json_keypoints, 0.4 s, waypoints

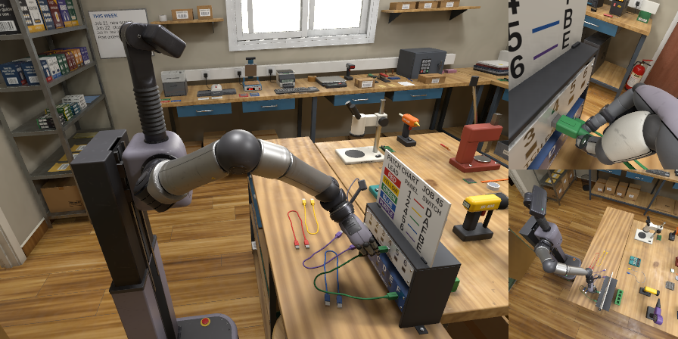R 605 -297 165, 57 0 -82, -1 -100 0, 0, tips 10 33 104, 13 46 106, 6 36 57, -8 34 51. Base. Camera 252 -867 737, 8 88 -47, 99 -11 -4
{"arm": {"points": [536.7, -296.1, 263.4, 605.4, -286.7, 164.9, 605.2, -306.7, 164.9], "thumb": [10.2, 33.3, 103.6], "index": [13.5, 45.8, 106.2], "middle": [5.7, 36.3, 56.8], "ring": [-8.3, 33.8, 51.1]}, "base": [0.0, 0.0, 0.000]}

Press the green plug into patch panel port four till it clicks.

{"arm": {"points": [551.8, -291.4, 262.8, 620.8, -281.4, 164.6, 620.7, -301.4, 164.6], "thumb": [14.3, 49.3, 97.1], "index": [17.5, 24.6, 97.1], "middle": [5.7, 36.3, 54.1], "ring": [-8.3, 33.8, 49.4]}, "base": [0.2, 0.1, 0.001]}
